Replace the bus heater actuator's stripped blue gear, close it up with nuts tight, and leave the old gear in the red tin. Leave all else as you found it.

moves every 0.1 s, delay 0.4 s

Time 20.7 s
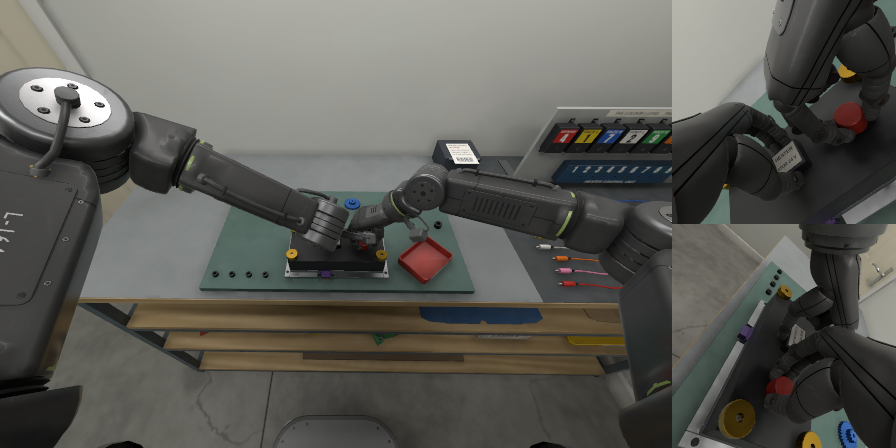C548 R516616340500600499402500521014t513526604i520550605m506555605r492534549l482533545e598561295 L498616343501600501497501400024t513475604i519439605m505439605r492466552l482467547e433532312 E500549

R500486501t501527486i499492497m498480490r499501499 Lr500499498l500499499
R500488502t501522487i499491496m499486493 L499509500
R500491501t503517490i498487494m501496499
Rt499487506i500502501m502510507r500498509l500498507
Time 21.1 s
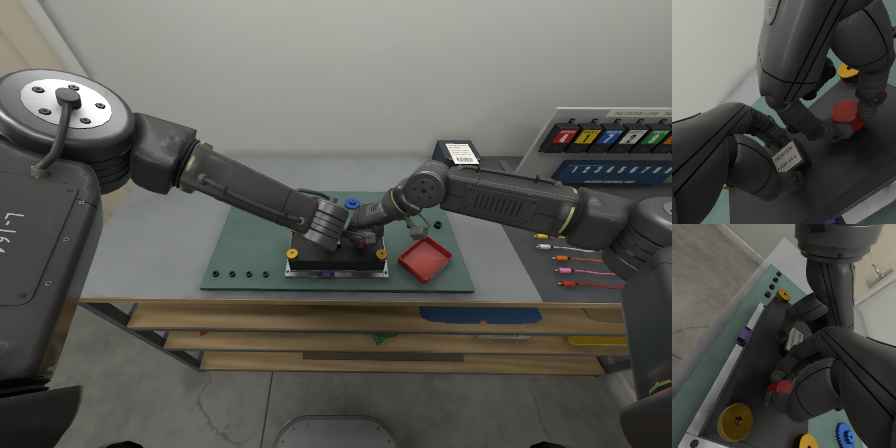C548 R516613340500600499402500521008t514529603i519545603m506555606r492535548l482535543e599559296 L498616343501600501497501400024t513475604i519438605m506438605r492467549l482467545e433532313 E500549

R500498500t499490507i499500502m501506507
Rt498491507i498500502m501504506 Lr499499499l500499499
Ri499496501m500500503r500500502 L500500500500500500500
Rt499501500i499496499m500499500
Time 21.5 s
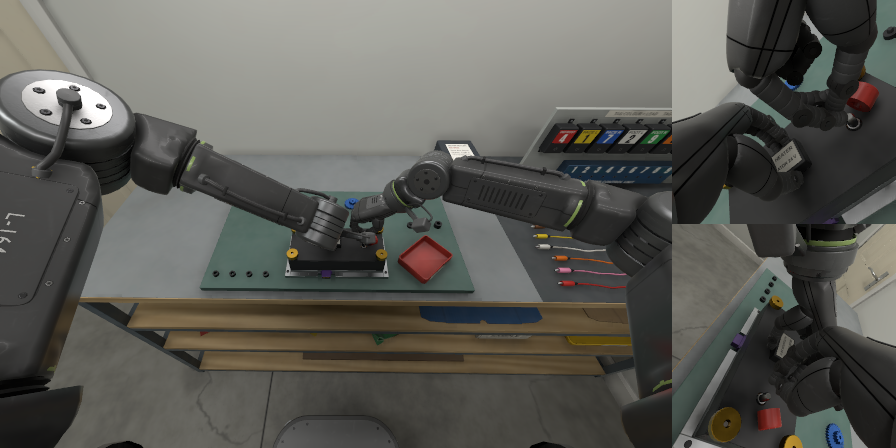C548 R516609341500600500402500521000t514544598i521544603m504538598r491536547l482535543e599557296 L498617343501600500497501400024t513475604i519438605m506438605r492466548l482466544e433532313 E500549

Rt501517492i497489496m499491495r500500498l501500499
Rt503525487i496486494m499487493r500500497l501500498
Rt504530482i495483492m499484491
Rm499486491
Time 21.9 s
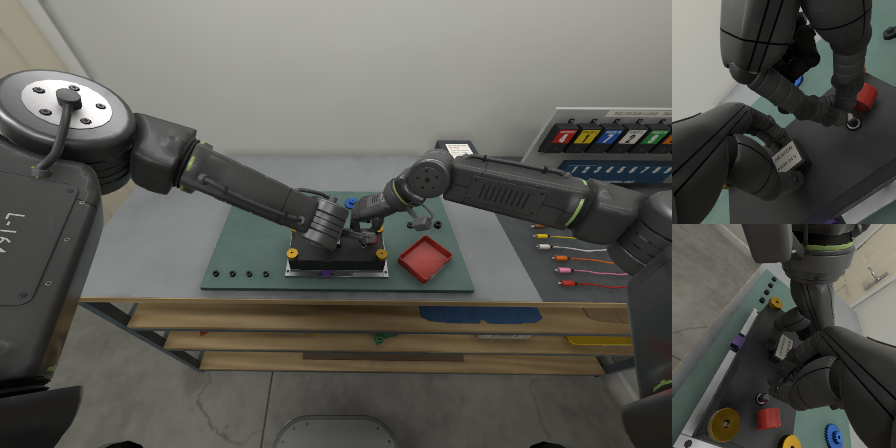C548 R516608341500600500402500521000t513536605i521544606m505543605r491534556l482533550e599557296 L498616343501600500497500400024t513475604i519438605m506438605r491465547l482465543e433532313 E500549

Rt503520487i499487493m499492494
Rt501499497i501504499m500507499r500500501l500500501
Rt499479501i503519502m500521502r500500502
Rt498474501i503521501m499523502
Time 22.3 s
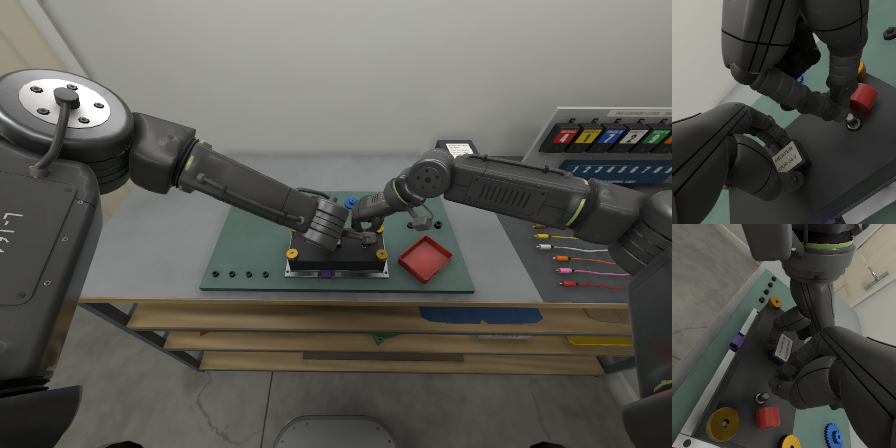C548 R516608340500600500402500521000t512541603i519542605m504539604r492534553l482533548e599557295 L498616343501600500497500400024t513475604i519439605m506439605r491465547l482465543e433532312 E500549

Rt498477502i501516500m499518502l500500502
Rt500488501m499507500r500500501
Rt501496501
Rt501499501
